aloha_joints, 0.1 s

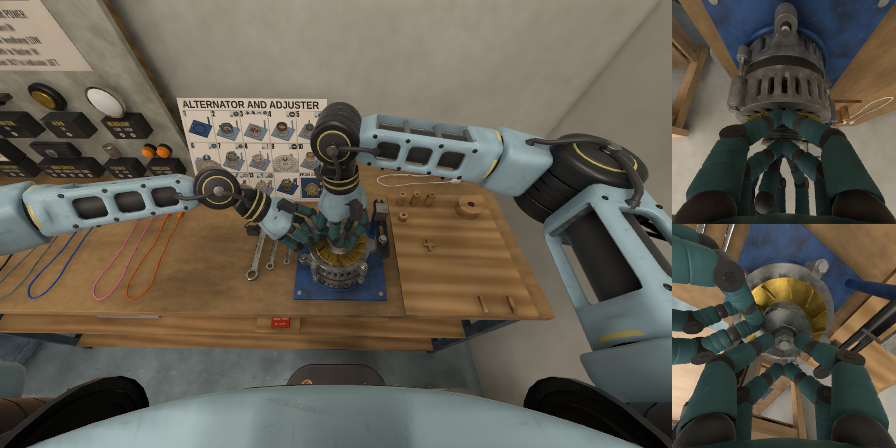R joints 88 19 -86 100 -85 99 -40, 388 -14 169, -12 -8 -99, 53 -85 0, 19, tips 19 -17 131, 19 18 131, -19 7 132, -19 -8 131. L joints 90 57 -105 119 -66 39 45, 403 47 142, 0 -72 -69, 100 0 1, 0, tips 19 3 130, 19 -6 131, -19 -5 130, -19 4 129. Torso joints 741. Base. Head 0 54. Camera 124 6 579, 58 0 -81, 0 -100 0
[1.571, 0.994, -1.837, 2.079, -1.156, 0.672, 0.779, 0.00, 0.019, 0.003, 0.130, 0.019, -0.006, 0.131, -0.019, -0.005, 0.130, -0.019, 0.004, 0.129, 1.536, 0.326, -1.504, 1.745, -1.485, 1.724, -0.703, 0.17, 0.019, -0.017, 0.131, 0.019, 0.018, 0.131, -0.019, 0.007, 0.132, -0.019, -0.008, 0.131, 0.741, 0.000, 0.000, 0.000, 0.001, 0.950]

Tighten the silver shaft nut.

[1.573, 0.962, -1.852, 2.068, -1.181, 0.666, 0.811, 0.00, 0.019, -0.026, 0.108, 0.019, 0.037, 0.093, -0.019, 0.034, 0.095, -0.019, -0.034, 0.095, 1.531, 0.337, -1.498, 1.748, -1.480, 1.713, -0.632, 0.00, 0.019, -0.004, 0.126, 0.019, -0.002, 0.123, -0.019, -0.011, 0.122, -0.019, 0.010, 0.121, 0.740, 0.000, 0.000, 0.000, 0.000, 0.950]
